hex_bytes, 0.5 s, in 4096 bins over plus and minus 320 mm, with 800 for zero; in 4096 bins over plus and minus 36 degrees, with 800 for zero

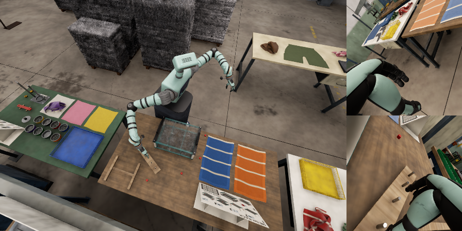R -222 1264 381, 0 100 0, 64 0 -77, 58, tips 13 -9 104, 13 87 104, 5 37 62. L 601 1074 1000, 0 100 0, -69 0 73, 40, tips 13 -13 105, 18 -66 105, 4 -65 105. Base. Camera 2125, 2 85 53, 100 -2 0

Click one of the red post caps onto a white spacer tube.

80580085E8008008005498008118088007EF8078008008068008008008008008007F6800800800800800800800800800800800800
